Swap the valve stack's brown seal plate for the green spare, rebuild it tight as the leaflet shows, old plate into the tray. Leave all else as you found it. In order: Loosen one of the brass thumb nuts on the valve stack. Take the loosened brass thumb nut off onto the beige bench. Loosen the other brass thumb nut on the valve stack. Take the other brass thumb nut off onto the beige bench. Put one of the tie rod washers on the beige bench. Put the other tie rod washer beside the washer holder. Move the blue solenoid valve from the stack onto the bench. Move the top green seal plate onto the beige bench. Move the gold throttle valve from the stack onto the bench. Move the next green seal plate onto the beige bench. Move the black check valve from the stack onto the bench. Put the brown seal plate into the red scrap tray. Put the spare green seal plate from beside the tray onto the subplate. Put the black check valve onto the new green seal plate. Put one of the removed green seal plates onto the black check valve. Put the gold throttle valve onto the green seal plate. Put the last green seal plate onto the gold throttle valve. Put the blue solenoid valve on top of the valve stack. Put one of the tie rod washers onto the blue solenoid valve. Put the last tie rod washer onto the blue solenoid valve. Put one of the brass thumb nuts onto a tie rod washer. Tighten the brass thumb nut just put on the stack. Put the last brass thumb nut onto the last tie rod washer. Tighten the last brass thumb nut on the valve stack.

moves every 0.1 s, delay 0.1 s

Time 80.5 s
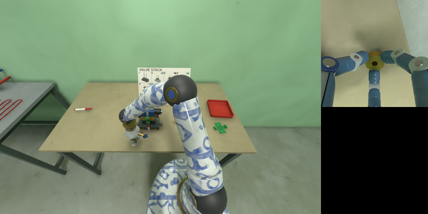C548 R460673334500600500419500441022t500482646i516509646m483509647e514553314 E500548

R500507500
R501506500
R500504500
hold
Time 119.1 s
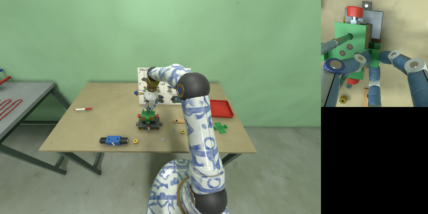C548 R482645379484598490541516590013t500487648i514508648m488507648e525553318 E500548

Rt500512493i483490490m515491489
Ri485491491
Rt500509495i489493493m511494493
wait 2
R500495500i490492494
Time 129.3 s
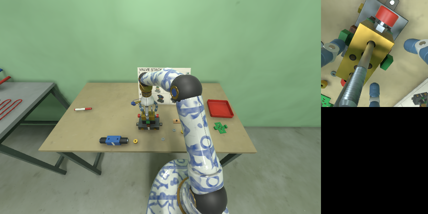C548 R481652374500599488501512599091t500447647i546527647m453527647e520556319 E500548

Rt500499500i490494500m510494500
Ri489494500m510494500
Ri489494500m511494500
Ri489494500m511494500
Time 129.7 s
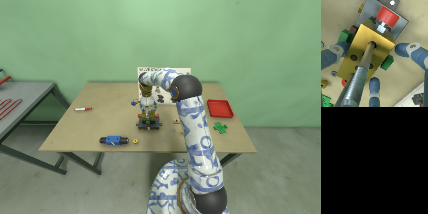C548 R481652374500599488501512599070t500451647i535520647m465520647e520556319 E500548

Ri489493500m511493500
Ri489494500m511493500
Rt500510499i491495496m509495496
Rt500502500i498499500m502499500
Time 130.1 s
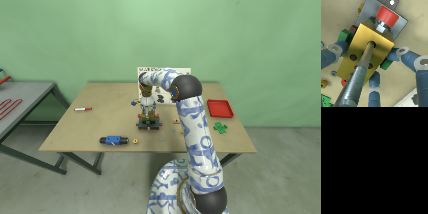C548 R481652374500599488501512599051t500450647i522513647m478513647e520556319 E500548

Rt500502500i497498499m504498499
Rt500514498i484490493m516490493
Rt500527493i472482481m529482481
Rt500533490i468480474m532480474
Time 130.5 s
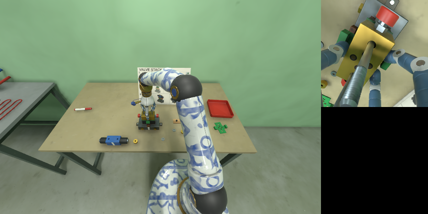C548 R481652374500599488501512599042t500452647i516511646m484511646e520556319 E500548

Ri476481479m524481479
Rt500534489i478481480m522481480
hold
hold
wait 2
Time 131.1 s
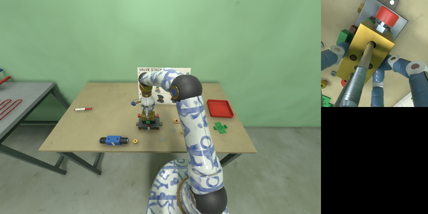C548 R481652374500599488501512599030t500454646i506510642m495510642e520556319 E500548

R500495500
R500490500
R500482500
R501475500
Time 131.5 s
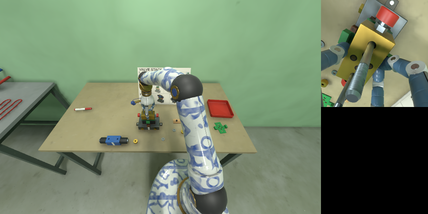C548 R481649374500599488501512599030t500454646i505510642m495510642e520555318 E500548

R501468500i478480479
R500466500t500533490
R500467500
R500467500
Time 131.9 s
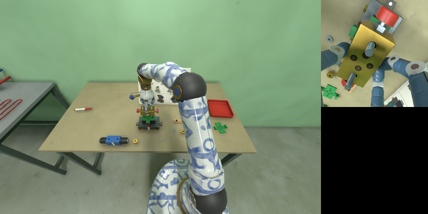C548 R481637374500599488501512599030t500454646i505510642m495510642e521552315 E500548

R500467500
R500467500
R500468500
R501469500
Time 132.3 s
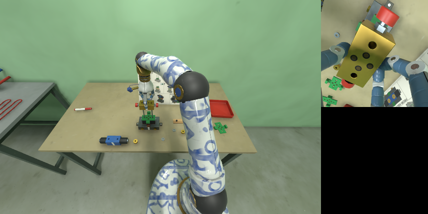C548 R481623374500599488501512599030t500454646i505510642m495510642e522549312 E500548

R501469499
R503471498
R513483491
R526498484
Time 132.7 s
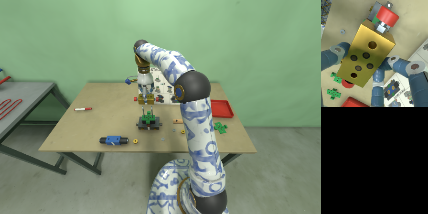C548 R482611373500599488501512599030t500454646i505510642m495510642e522548310 E500548

R535511479
R538519477
R538525477
R537527477
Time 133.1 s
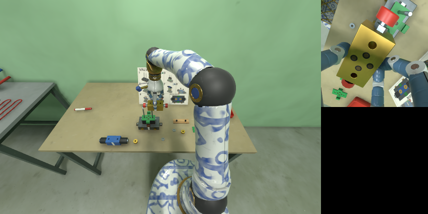C548 R496618364500599488501512599030t500454646i505510642m495510642e529540301 E500548

R536528478
R536528478500500499500
R535530478
R534531479
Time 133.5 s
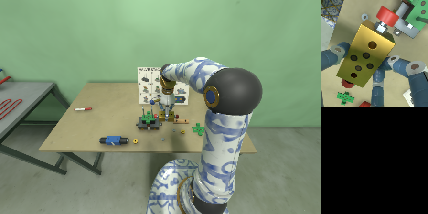C548 R512632354500599489501511599030t500454646i505510642m495510642e534536292 E500548

R533532480
R532533480
R531535481
R530536482
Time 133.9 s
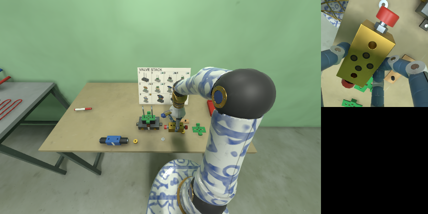C548 R526647346500599489501511599030t500454646i505510642m495510642e538534290 E500548

R527537484
R522536487
R515528491e509507516
R509518495
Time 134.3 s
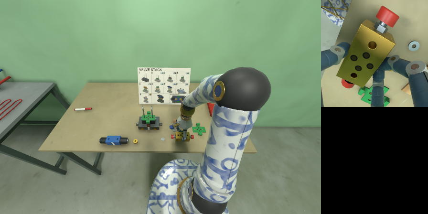C548 R536664339500599488501512599030t500454646i505510642m495510642e541537295 E500548

R504507497
hold
hold
hold
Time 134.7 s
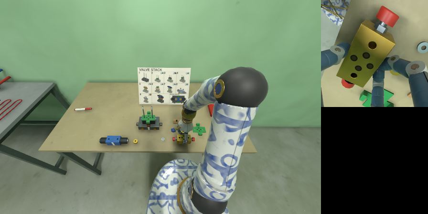C548 R538667338500599488501512599030t500454646i505510642m495510642e543539298 E500548

R500505500502500499500
R500511500503500499500
R500511499
R500508499501500500500
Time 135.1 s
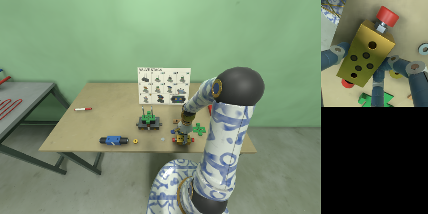C548 R538671338501600491501509600030t500454646i505510642m495510642e543539300 E500548

R500506500
R500505500
Rm522480479
hold
hold
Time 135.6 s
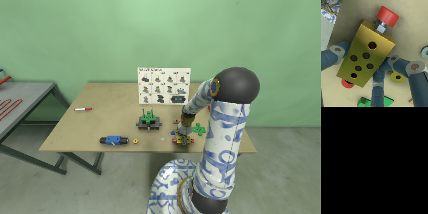C548 R538673338501600492501508600030t500454646i505510642m495510642e542541302 E500548

R500503499t500517497i488489491m512489491
Rt500501500i499500500m501500500
Rt500499500i501500500m499500500
Rt500498500i501501500m499501500
Rt500498500i501500500m498500500
Rt500498500i502501500m498501500
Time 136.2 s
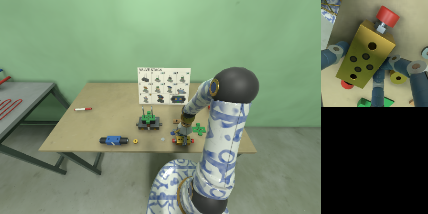C548 R538674338501600492501508600034t500452646i507512643m493512643e543541303 E500548

R500500500t500492500i516505502m484505502
Rt500487500i532514502m469513502
Rt500484500i539516502m460516502
Rt500489500i527511501m472511501
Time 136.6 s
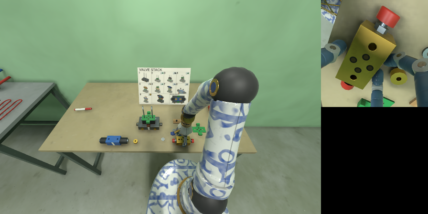C548 R538674338501600492501508600055t500445646i520516645m481516645e543541303 E500548

Rt500496500i514505501m486505501
Rt500501500
Rt500504500
Rt500504500
Rt500505500
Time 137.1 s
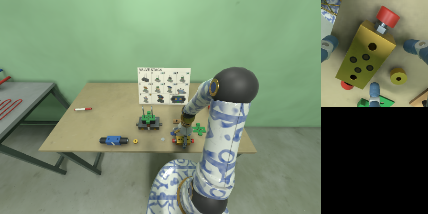C548 R538674338501600492501508600098t500437646i547527647m454527647e542541303 E500548

Rt500505500
Rt500505500
R500495500t500505500
R500487500t500504500
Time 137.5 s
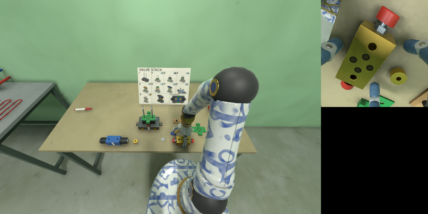C548 R538674338501600492501508600094t500443646i546527647m454527647e542541303 E500548

R498474500500501500500t500505500i495497500m505497500
R496461503500503501500t500509500i490494500m510494500
R490454508500506502500t500511500i490494500m510494500
R482453514499507502500t500512500i490494500m510494500
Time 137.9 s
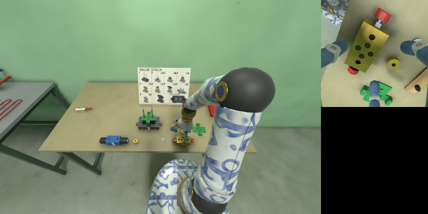C548 R537661339500600492504508600080t500450646i541524647m460523647e542536294 E500548

R474456519498507503500t500512500i490494500m510494500
R469461523499508503500t500512500i490494500m510494500
R466465525499508503500t500512500i490494500m511494500
R463467527499508503500t500512500i490494500m509495500
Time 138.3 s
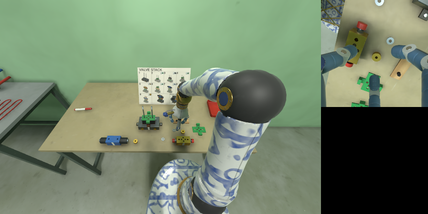C548 R525643348496600492515509598053t500465646i530517647m471517647e539534287 E500548

R462470529498508503500t500502500i496498499m504498499
R461473529498508503500t500507498i491494497m509494497
R459476530499508503500t500503500i498499500m502499500
R458478530499508503500t500506499i495497499m505497499
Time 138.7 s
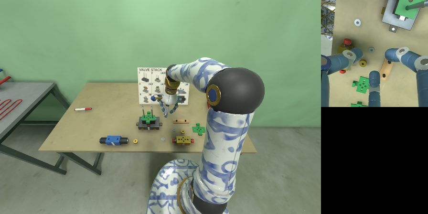C548 R509630360491599490527512596033t500474646i521512645m479512645e536536293 E500548

R458482531499508503500t500499501i501501501m498501501
R457485532499508503500t500502499i497498499m503498499
R459493530499507503500t500499501i502501501m498501501
R465505526499506502500
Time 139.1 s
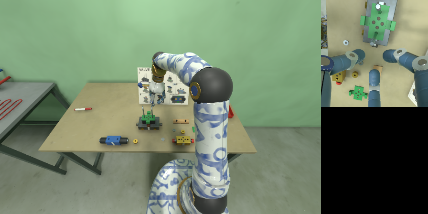C548 R491623373487599489537515592029t500476646i519511645m481511646e530542305 E500548

R476518519500505502500
R489529509
R498535502
R500538500
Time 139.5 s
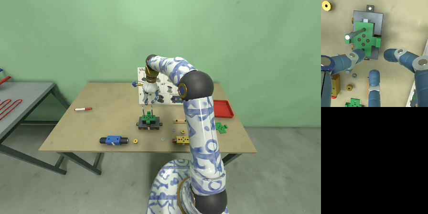C548 R482631379485598489541516590032t500476647i521512646m479512646e525550314 E500548

R500538501
R500537500
R501532500
R501525500
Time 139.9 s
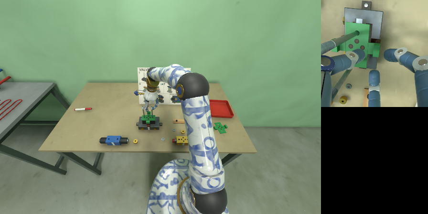C548 R482648379484598489541516590033t500476647i521512646m479512646e524554318 E500548

R500519500
R500515500
R500510500
hold
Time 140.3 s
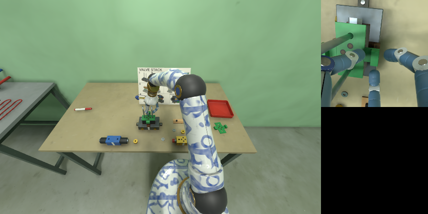C548 R482656379484598489541516590033t500476647i521512646m479512646e524557321 E500548

hold
hold
R500500500t500505500i496498500m504498500
hold
Rt500505500i496498500m504498500
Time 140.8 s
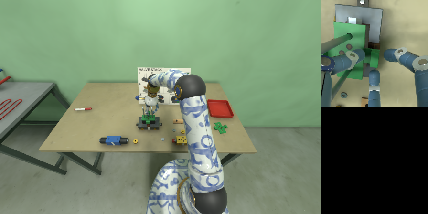C548 R482656379484598490541516590032t500476647i521512646m480512647e524557321 E500548

Rt500505500i496498500m504498500
Rt500505500i496498500m504498500
Rt500505500i496497500m504497500
Rt500505500i496497500m504497500
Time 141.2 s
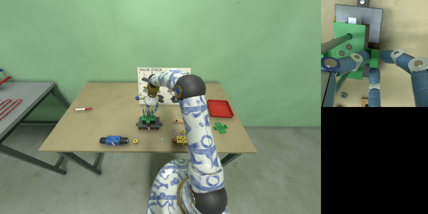C548 R482656379484598490541516590020t500483647i516509647m484509647e524557321 E500548

Rt500505500i496497500m504497500
Rt500501500i500500499m505498500
Rt500502499i498499499m502499499
Rt500507497i492495496m507496496
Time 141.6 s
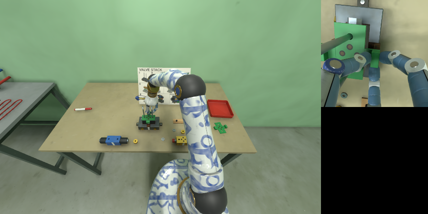C548 R482656379484598490541516590013t500486648i514508647m488507647e524557321 E500548

Rt500511494i487492493m511494493
hold
Rt500510495
Ri489492494m510494494
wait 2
R500496500
R500490500
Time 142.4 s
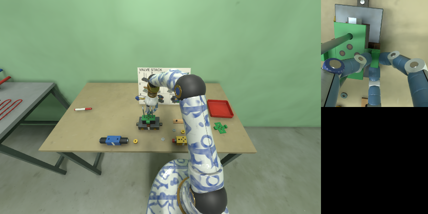C548 R482656379484598490541516590010t500488646i512508646m489506646e524557321 E500548

R500483500
R500477500e505494495
R500472500
R500470500
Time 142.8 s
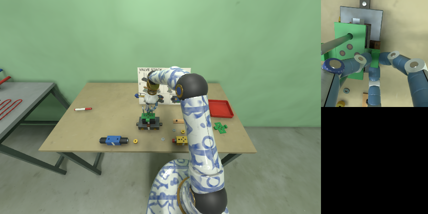C548 R482650379484598490542516590010t500488647i512508646m489506646e525555319 E500548

R500469500t500511495i488490493m511493494
R500470500t500512494i487489492m513493492
R500470500t500514493i485489491m515492491
R500470500m514492491
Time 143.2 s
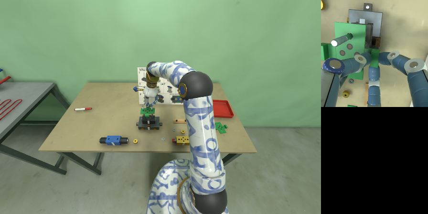C548 R482636379484598490541516590010t500487647i512507646m490505646e526551315 E500548

R500469500
R500470500
R500470499
R496472498t500512494i488490492m511493493
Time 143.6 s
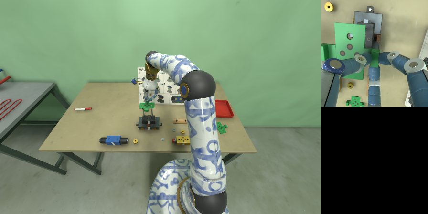C548 R482623380484598490542516590009t500488647i512507646m490506646e526549313 E500548

R480482496t500510495i489491494m509494495
R463495493i490491494m509495495
R455509491
R454518491
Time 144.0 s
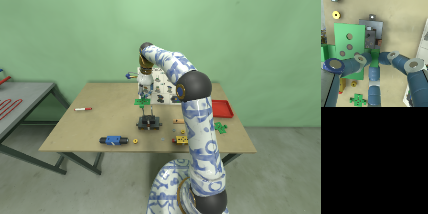C548 R474616378484598490542516590010t500488647i512507647m490506646e522550312 E500548

R457526491i489491493m509494495
R460532492t500512494i487490492m511493494
R464536492t500513493i486489490m512492492
R467539493t500514493i485488490m513491492
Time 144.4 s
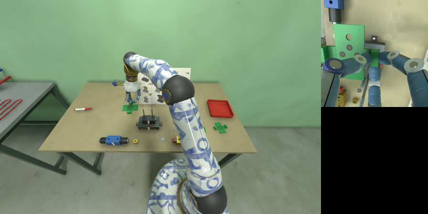C548 R455626374485598490542516590009t500488647i512507647m490506646e512555315 E500548

R471542494
R475545495500501501500
R479547496
R483548497
